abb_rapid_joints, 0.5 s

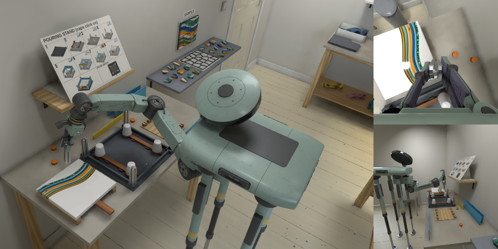R joints 26 105 -72 90 -80 87 0, 755 257 1019, 21 28 -94, 92 -39 9, 23. Torso joints 610. Base. Camera -205 956 2085, 36 -70 -62, -84 -54 11
MoveAbsJ [25.7,105.1,-72.0,90.0,-79.5,87.4,0.3], vmax, fine, tool0;
g_MoveTo 23.5;
Set_torso [610.1];
Set_base [0.0,0.0,0.0];

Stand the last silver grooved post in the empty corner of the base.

MoveAbsJ [45.4,100.8,-64.6,111.9,-75.3,87.9,-1.0], vmax, fine, tool0;
g_MoveTo 15.5;
Set_base [0.0,-0.1,0.0];
